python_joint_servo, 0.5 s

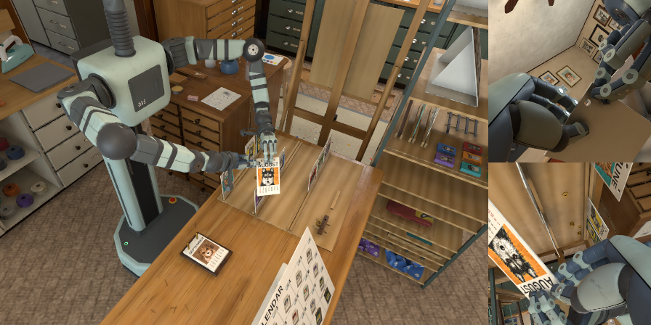R joints 104 21 47 96 -9 -8 153, 547 73 269, 69 72 -12, -59 44 -68, 0, tips 13 34 104, 20 44 105, 5 43 105, -8 32 49. L joints 101 37 22 95 -59 5 -85, 573 108 266, 50 -59 -64, -42 49 -77, 1, tips 13 -32 104, 20 -47 105, 3 -43 106, -9 -36 47. Torso joints 822. Base. Camera 915 -620 1048, -37 61 -71, 83 55 4
right.servo_j([1.815, 0.368, 0.828, 1.669, -0.154, -0.144, 2.677])
right.gripper.move(0.000)
right.move_thumb(0.013, 0.034, 0.104)
right.move_index(0.020, 0.044, 0.105)
right.move_middle(0.005, 0.043, 0.105)
right.move_ring(-0.008, 0.032, 0.049)
left.servo_j([1.760, 0.651, 0.379, 1.652, -1.028, 0.081, -1.490])
left.gripper.move(0.001)
left.move_thumb(0.013, -0.032, 0.104)
left.move_index(0.020, -0.047, 0.105)
left.move_middle(0.003, -0.043, 0.106)
left.move_ring(-0.009, -0.036, 0.047)
torso.move(0.822)
base.move(0.000, 0.000, 0.000)

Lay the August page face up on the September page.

right.servo_j([1.786, 0.456, 0.740, 1.669, -0.226, -0.222, 2.497])
right.move_thumb(0.015, 0.050, 0.096)
right.move_index(0.018, 0.035, 0.102)
right.move_middle(0.004, 0.033, 0.100)
right.move_ring(-0.008, 0.033, 0.049)
left.servo_j([1.861, 0.702, 0.329, 1.750, -0.957, 0.134, -1.469])
left.gripper.move(0.030)
left.move_thumb(0.012, -0.017, 0.105)
left.move_index(0.020, -0.063, 0.105)
left.move_middle(0.004, -0.061, 0.105)
left.move_ring(-0.009, -0.035, 0.052)
